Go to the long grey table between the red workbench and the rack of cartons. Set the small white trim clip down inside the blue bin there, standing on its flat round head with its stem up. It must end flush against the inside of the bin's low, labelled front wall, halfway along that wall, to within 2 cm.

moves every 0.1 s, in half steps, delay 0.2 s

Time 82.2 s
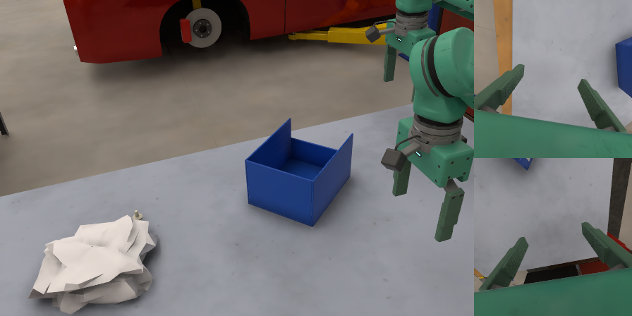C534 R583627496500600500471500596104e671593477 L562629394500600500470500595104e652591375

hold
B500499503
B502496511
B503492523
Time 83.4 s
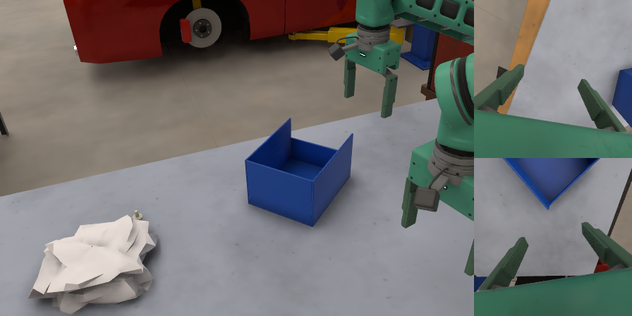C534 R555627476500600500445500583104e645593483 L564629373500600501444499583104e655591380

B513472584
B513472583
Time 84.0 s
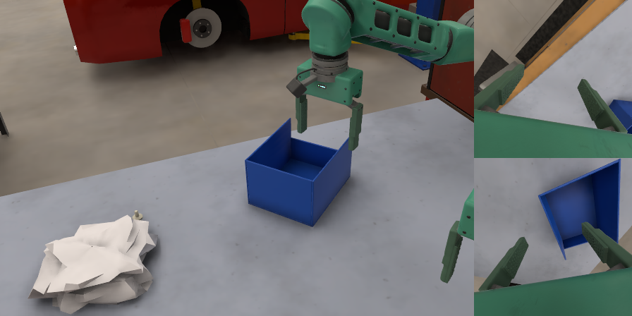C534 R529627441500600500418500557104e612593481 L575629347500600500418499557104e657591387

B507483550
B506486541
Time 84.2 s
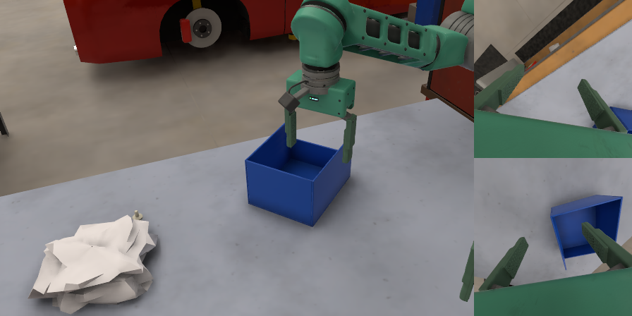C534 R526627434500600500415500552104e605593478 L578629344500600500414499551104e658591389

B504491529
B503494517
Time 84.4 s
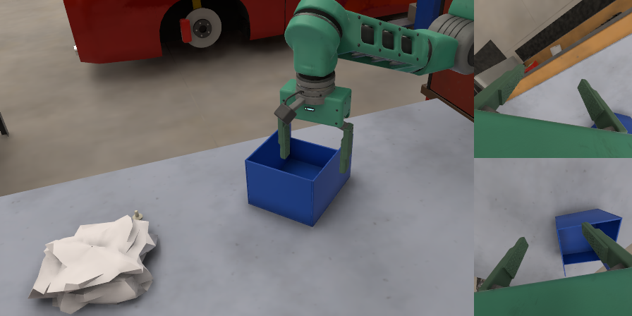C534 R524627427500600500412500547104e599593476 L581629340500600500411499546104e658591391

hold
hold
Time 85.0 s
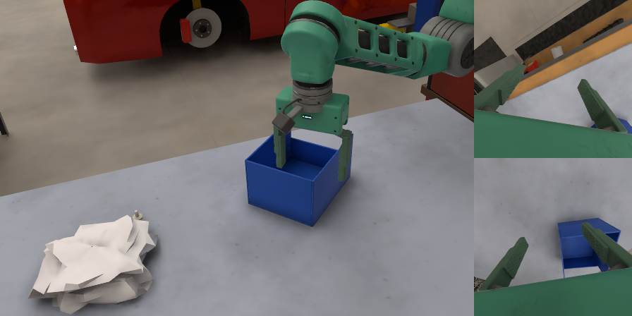C534 R523627424500600500410500544104e597593475 L583629338500600500410500543104e657591391

R454514512500500500460
R422524522500502500460
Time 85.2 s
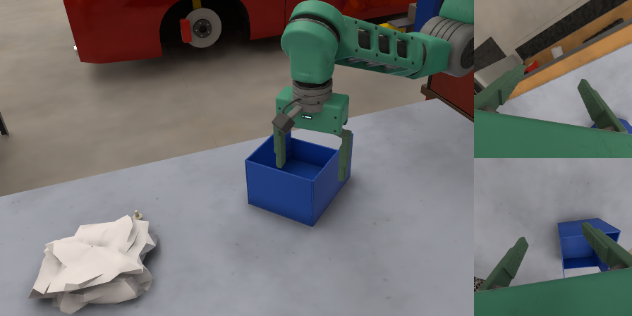C534 R522627424500600500410500544104e596593474 L583629338500600500410500543104e657591391

R402528527
R389532530500502502460
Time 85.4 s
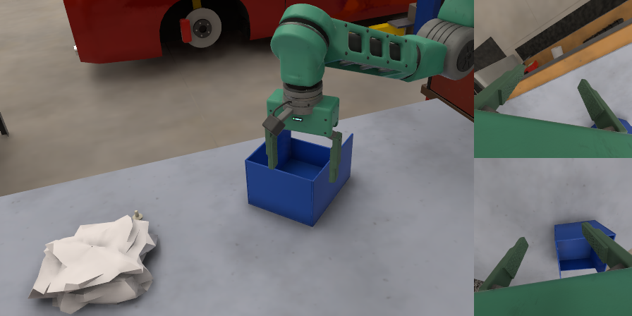C534 R513630426501600500410501545095e593594472 L583629338500600500410500543104e657591391

R387532529500502502460
R387532531500502502460
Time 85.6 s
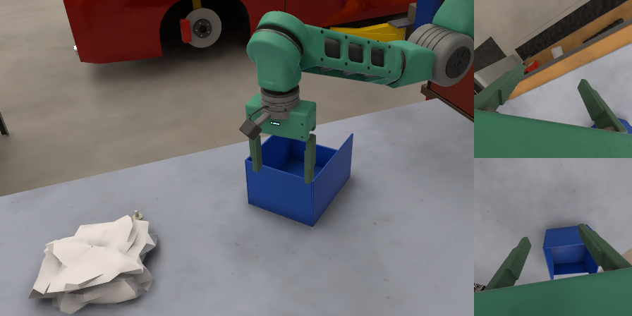C534 R505632428501600500411501545082e586596468 L583629338500600500410500543104e657591391

R385532533500502502460
R385532531500502502460
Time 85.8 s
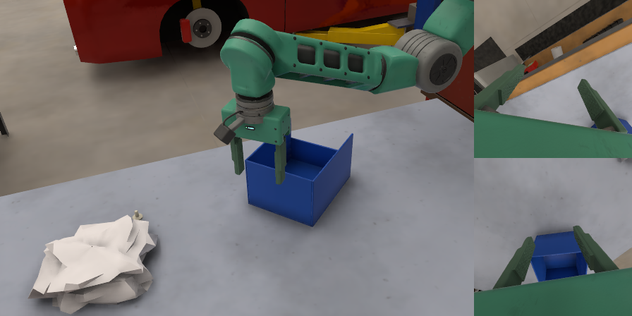C534 R494635431501600500411501546064e579597465 L583629338500600500410500543104e657591391

R387534529500502502465e415494485
R385534531e413486486
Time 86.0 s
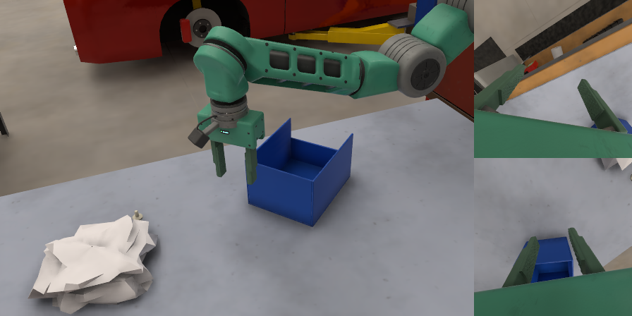C534 R483638434501600500411501546046e570597463 L583629338500600500410500543104e657591391

R387532531
R387532531
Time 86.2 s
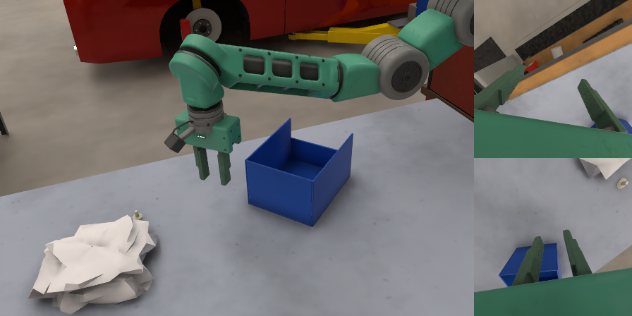C534 R473642437501600500411501546028e562595462 L583629338500600500410500543104e657591391

R385532529502502502500
R385532529
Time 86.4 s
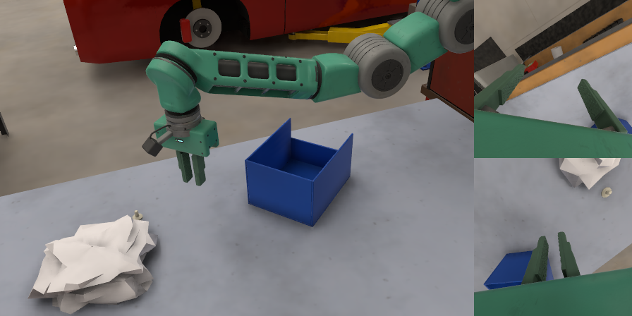C534 R462645440501600500412501547020e553594461 L583629338500600500410500543104e657591391

R385532529
R393530528499502504500
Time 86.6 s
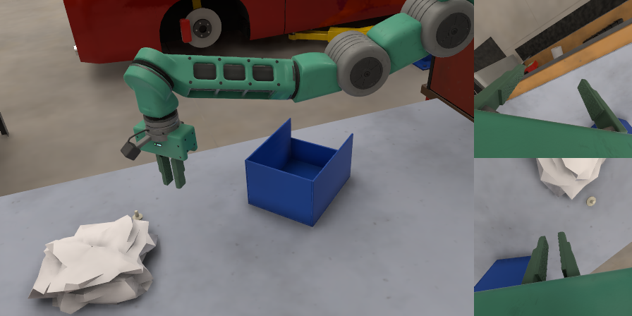C534 R451648443502600500412501547020e543591460 L583629338500600500410500543104e657591391

R404528526
R429520519
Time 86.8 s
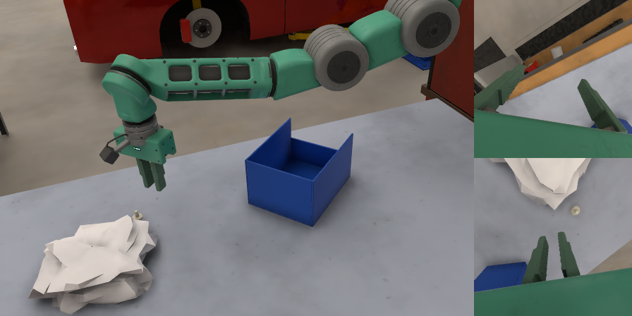C534 R438652446501600500412501548020e533586460 L583629338500600500410500543104e657591391

R452514512
R477508505
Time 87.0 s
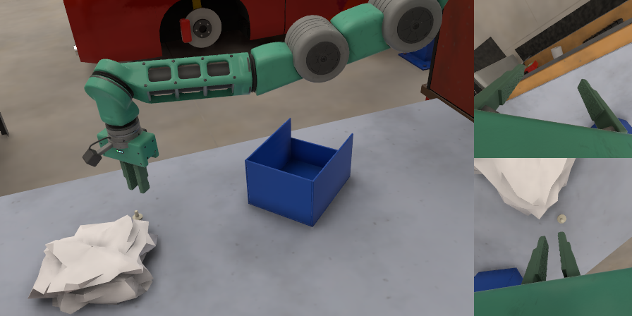C534 R433653448501600500412501548020e526581460 L583629338500600500410500543104e657591391

R492504501
R498500500
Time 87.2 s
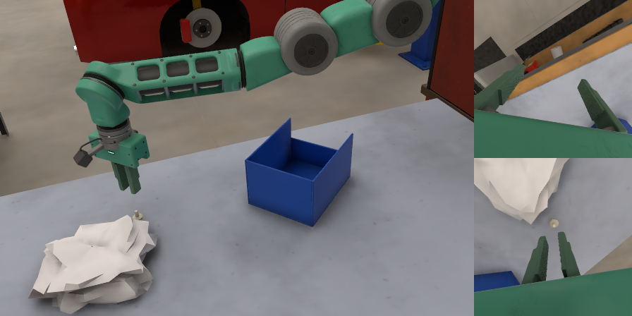C534 R430654449500600500412500548020e523579460 L583629338500600500410500543104e657591391

hold
hold
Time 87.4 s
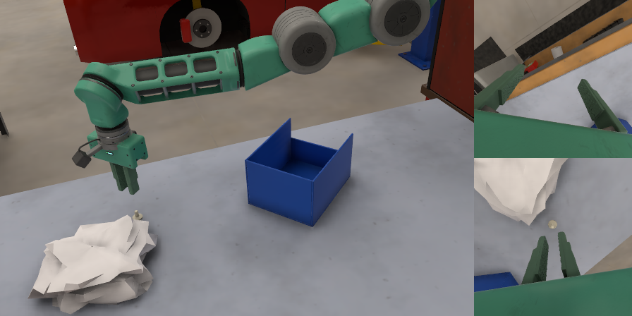C534 R430654448500600500412500548020e523579460 L583629338500600500410500543104e657591391

R500504500 L500504500
R500518500e498514500 L500518500e500518500
R500536500e498530500 L500536500e500534500
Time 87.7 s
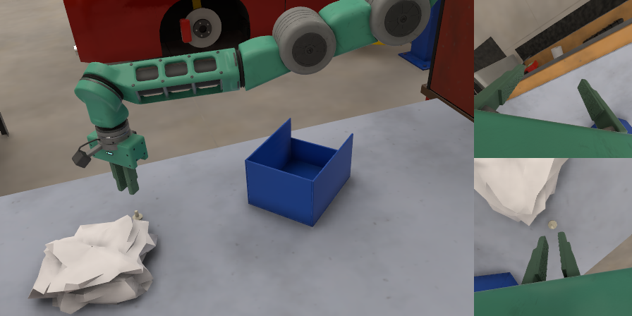C534 R430654448500600500412500548020e523579460 L583629338500600500410500543104e657591391

R500548500e498542500 L500548500e500546500
R500544500e500544500 L502544500e500544500
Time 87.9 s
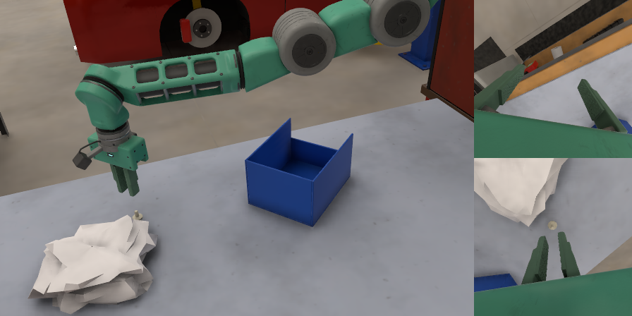C534 R430659448500600500412500548020e523582460 L583633338500600500410500543104e657594391

R500530500e500536500 L500530500e500534500
L500514500
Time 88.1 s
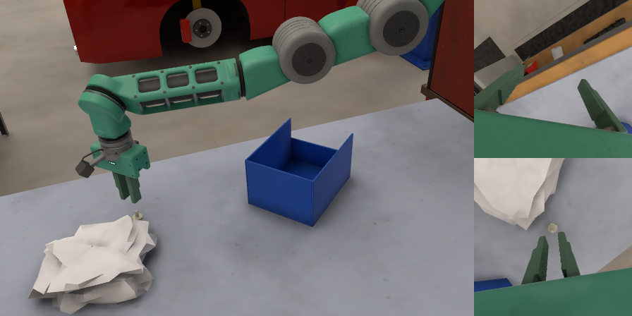C534 R430663448500600500412500548020e523586460 L583638338500600500410500543104e657598391

hold
hold
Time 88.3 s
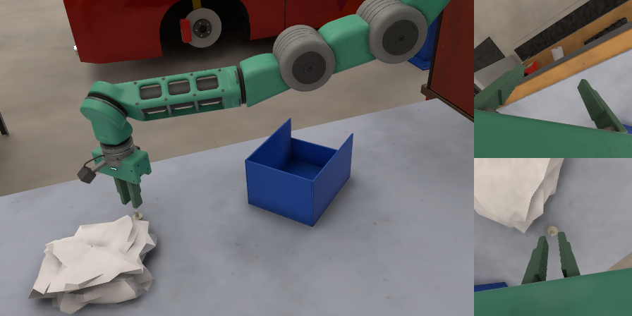C534 R430664448500600500412500548020e523589460 L583639338500600500410500543104e657600391

R500516498
R502532498
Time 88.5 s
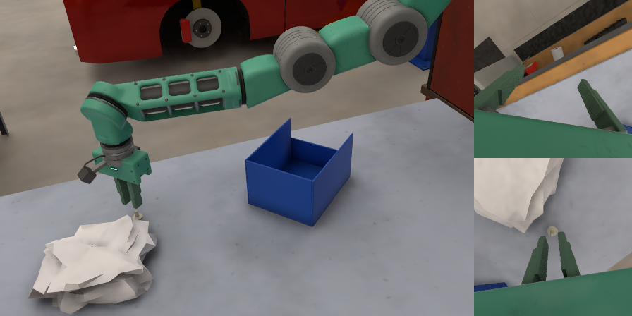C534 R430664448500600500412500548020e523588460 L583638338500600500410500543104e657600391

R502544498500502498500
R502542498500502500480
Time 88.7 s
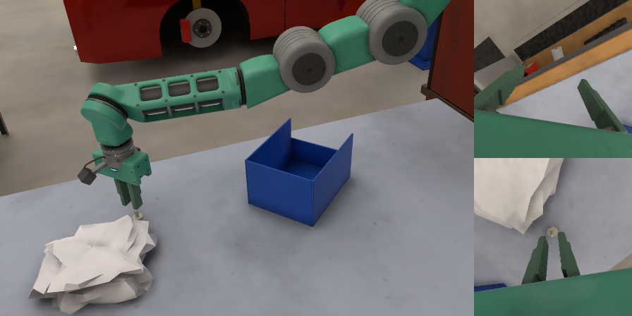C534 R430666448500600500412500548020e523589460 L583638338500600500410500543104e657600391

R500532498
R500522498
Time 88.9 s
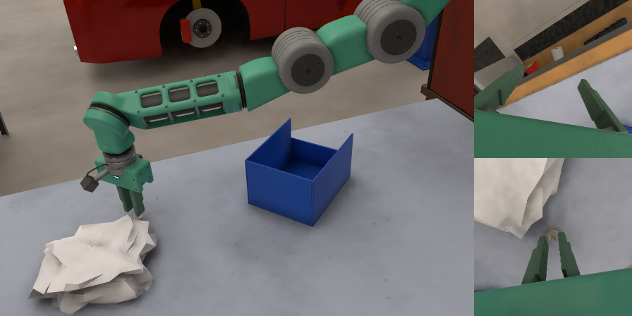C534 R430671448500600500413500549020e522589460 L583639338500600500410500543104e657600391

hold
R498502500
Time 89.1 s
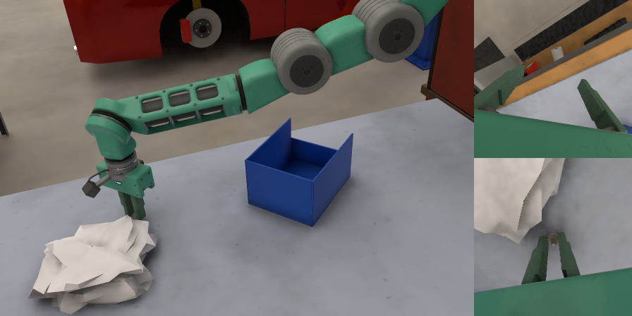C534 R431673448500600500413500549017e522589460 L583639338500600500410500543104e657600391

hold
hold
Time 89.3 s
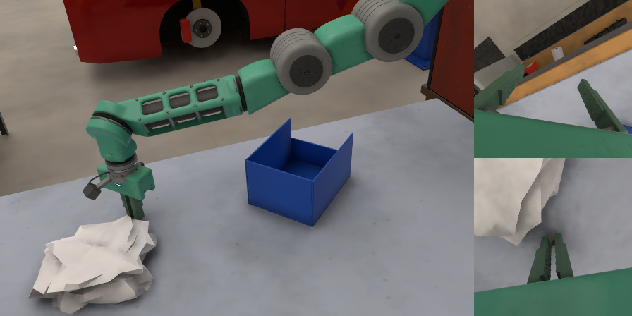C534 R430673448500600500413500549008e522589460 L583639338500600500410500543104e657600391

hold
hold
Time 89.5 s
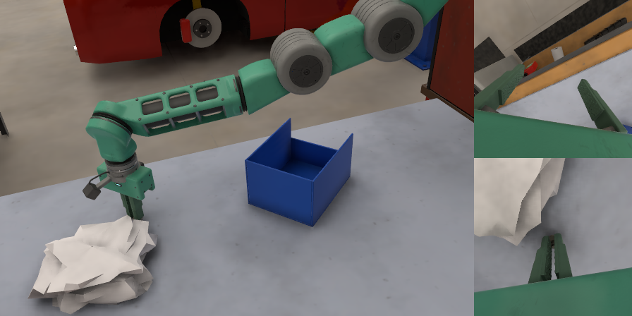C534 R430674448500600500413500549007e522589460 L583639338500600500410500543104e657600391

R510480503
R521456507
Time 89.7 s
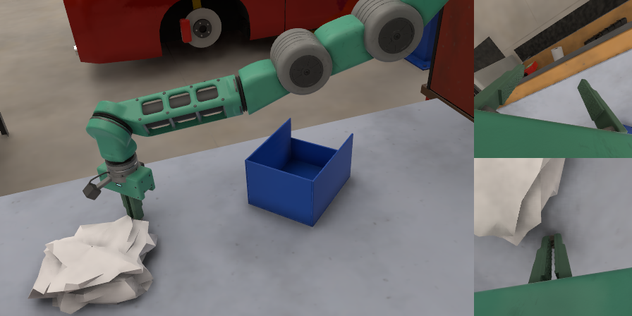C534 R430674448500600500413500549007e522589460 L583639338500600500410500543104e657600391

R545432514500502498500
R568424521
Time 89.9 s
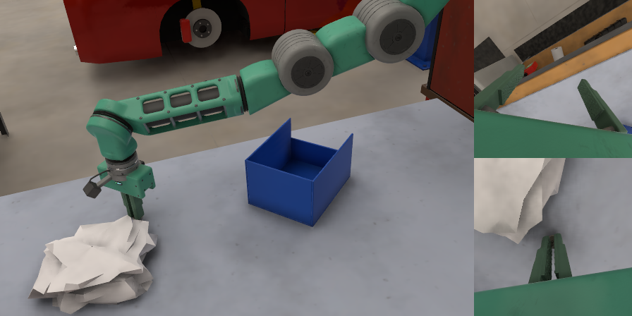C534 R432670448499600500413499549007e525591460 L583639338500600500410500543104e657600391

R585422525500502498500
R597430529500502498500
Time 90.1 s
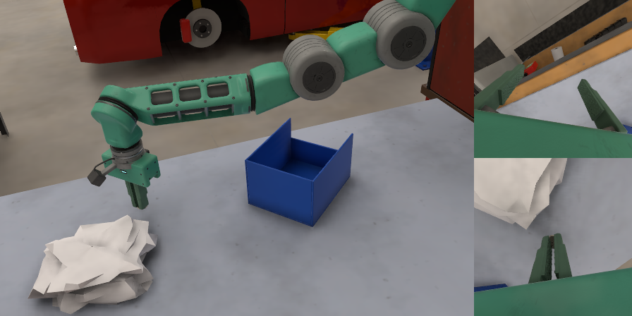C534 R437662450500600500413500549007e532595462 L583639338500600500410500543104e657600391

R603438532
R605444532501502496500
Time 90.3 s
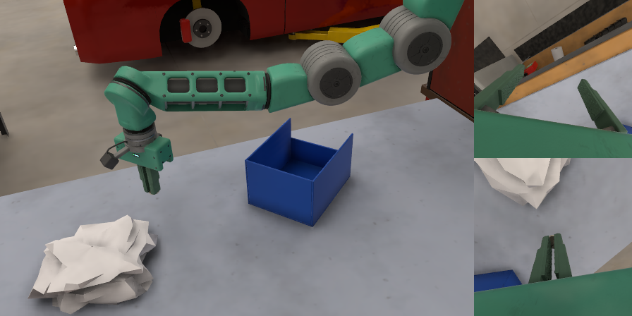C534 R446655453499600500413499550007e541599463 L583639338500600500410500543104e657600391

R607450532
R611454533501502496500
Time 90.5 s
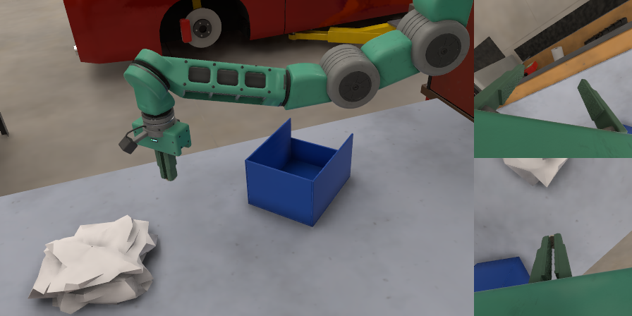C534 R456650456499600500413499550007e550601465 L583639338500600500410500543104e657600391

R612462535500504498500
R614466535
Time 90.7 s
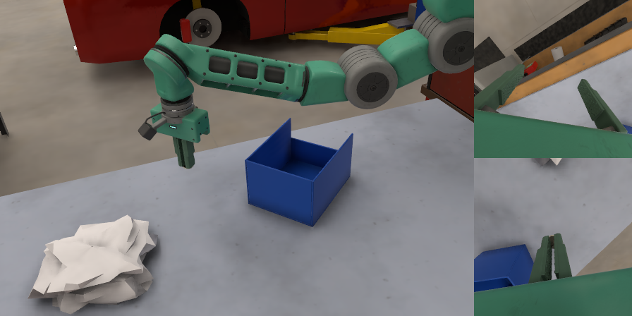C534 R466645459499600500414499551007e559603466 L583639338500600500410500543104e657600391

R616472536
R616476536501502496500
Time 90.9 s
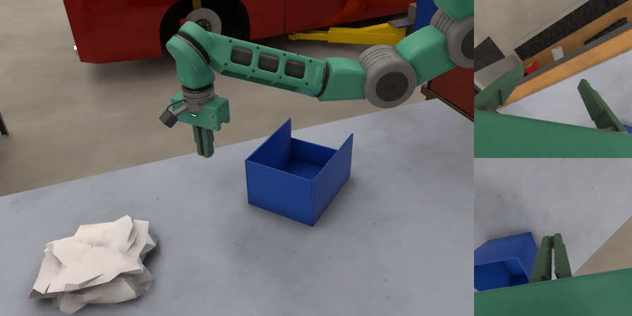C534 R480641463499600500414499552007e569603467 L583639338500600500410500543104e657600391

R616484536
R618492536
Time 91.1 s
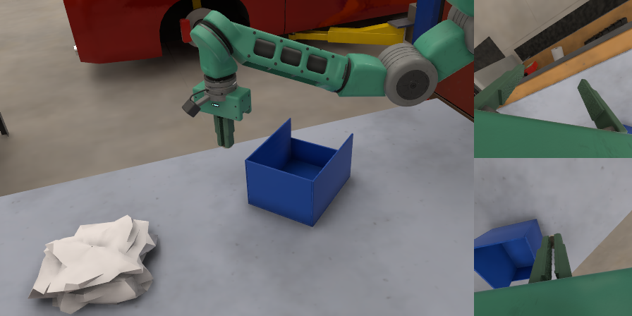C534 R491639467499600500415499552007e579603468 L583639338500600500410500543104e657600391

R621504534500502498500
R618514536e612508491 Le500498500
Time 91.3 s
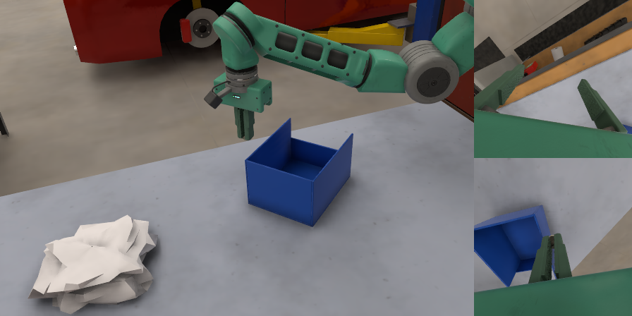C534 R499638469499600500415499553007e590603468 L583639338500600500410500543104e657600391

R614530535
R607546532501502496500
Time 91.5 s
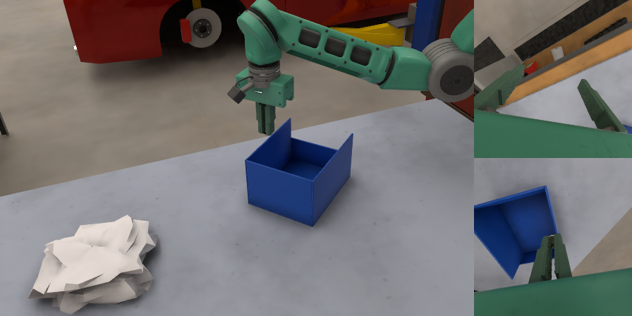C534 R513639474499600500415499553007e601603468 L583639338500600500410500543104e657600391

R591564526
R570574519500502498500
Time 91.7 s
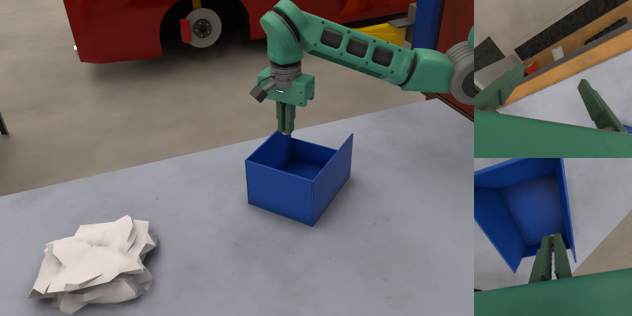C534 R520642476499600500415500553007e611604466 L583639338500600500410500543104e657600391

R543564514500502500500
R523546507
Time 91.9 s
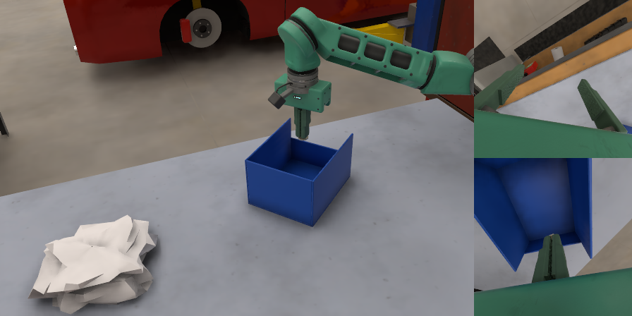C534 R528649478500600500416500554004e619605463 L583639338500600500410500543104e657600391

R508524503
hold
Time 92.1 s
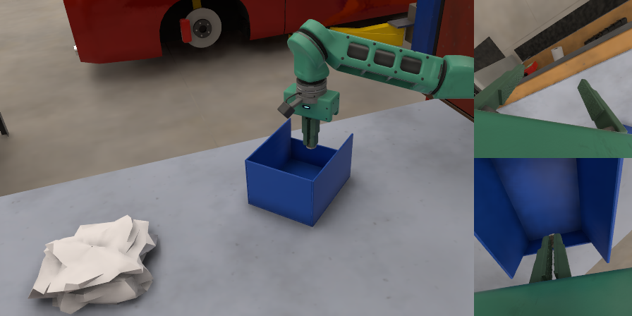C534 R531654479500600500416500555007e622605462 L583639338500600500410500543104e657600391

hold
hold
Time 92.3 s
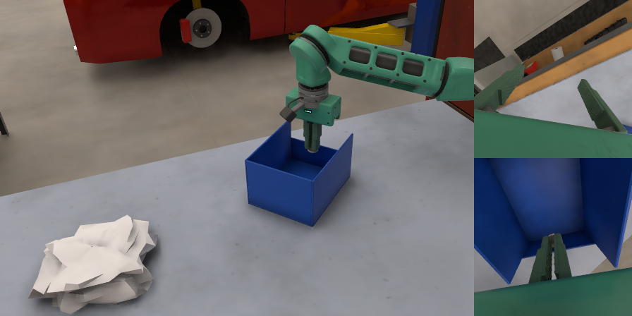C534 R531655479500600500416500555007e623605462 L583639338500600500410500543104e657600391

R504516503
R507536505
R509556507
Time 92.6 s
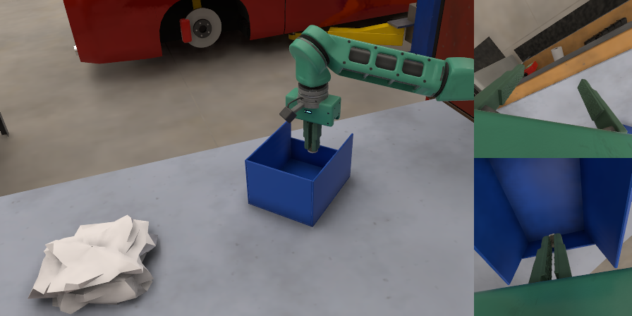C534 R531656479500600500416500555007e623605462 L583639338500600500410500543104e657600391

R507562509500502500500
R505558507
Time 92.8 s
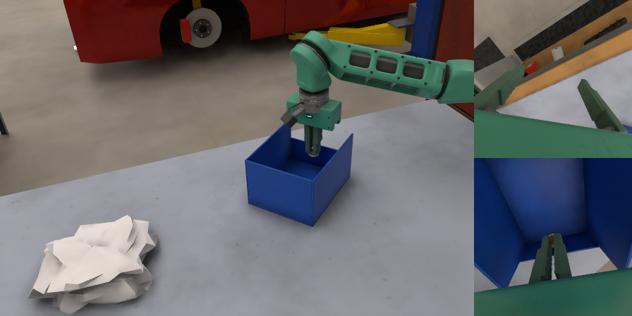C534 R532661480500600500416500555007e624606461 L583639338500600500410500543104e657600391

R505548507
R505532507
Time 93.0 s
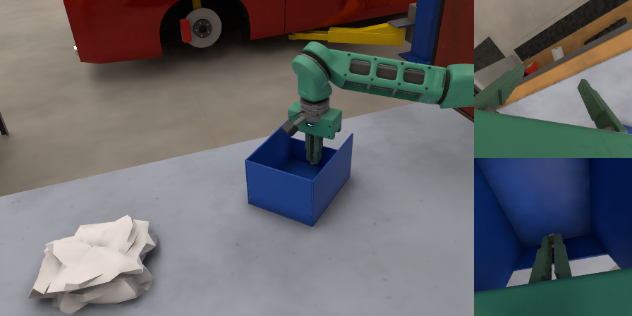C534 R532667481501600500417501555007e624607460 L583639338500600500410500543104e657600391

R505522509
R505512507
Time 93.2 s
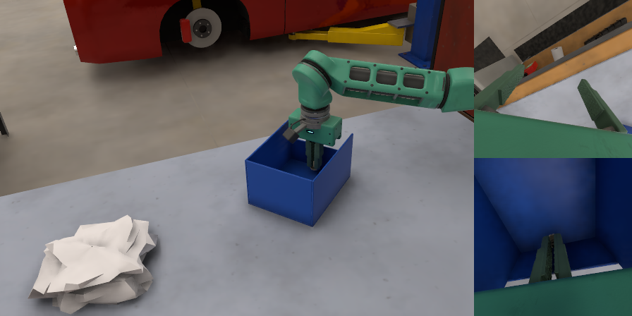C534 R533671481500600500417500555007e625608460 L583639338500600500410500543104e657600391

R505506507
hold
